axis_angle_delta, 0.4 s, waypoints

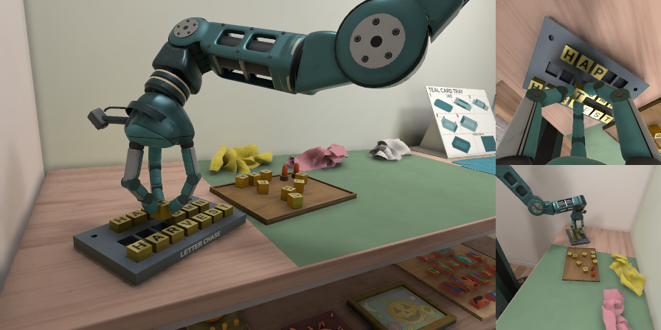R 500 176 62, 0 1 -100, 14 -99 -1, 21, tips 0 -16 151, 17 10 152, -17 10 153. Camera 109 419 248, 64 -72 -26, -73 -68 6

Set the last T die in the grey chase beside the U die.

position: 0.1 0.0 -1.2; rotation: -0.34 -0.01 -0.94 0.8; gripper: 0.6; thumb: 0.0 0.4 -0.2; index: -1.4 -0.4 -0.7; middle: 1.5 -0.5 -0.6
